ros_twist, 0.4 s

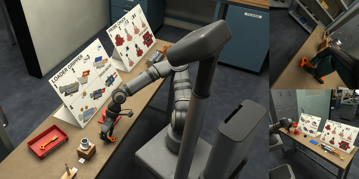R 333 207 19, 0 0 -100, -14 99 0, 8, tips 13 27 104, 17 48 105, 4 49 105. Base. Camera -311 681 1048, 52 -53 -67, -71 -71 1

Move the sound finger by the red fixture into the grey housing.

twist: {linear: {x: 0.010, y: -0.008, z: 0.173}, angular: {x: 0.00, y: 0.00, z: -0.50}}
gripper: {position: 0.000}
thumb: {thumb_x: 0.000, thumb_y: 0.000, thumb_z: 0.000}
index: {index_x: 0.000, index_y: 0.000, index_z: 0.000}
middle: {middle_x: 0.000, middle_y: 0.000, middle_z: 0.000}
cmd_vel: {linear: {x: 0.000, y: 0.000}, angular: {z: 0.000}}
